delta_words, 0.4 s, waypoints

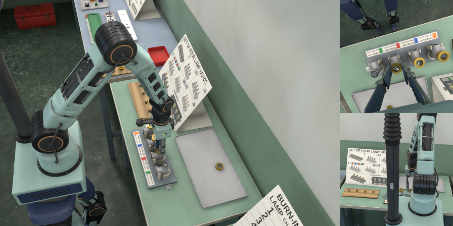R -2 1086 807, 0 100 0, -29 0 96, 33. Base. Camera 1182, 3 73 68, 100 -4 0

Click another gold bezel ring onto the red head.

R down 10 close 10 B500500500
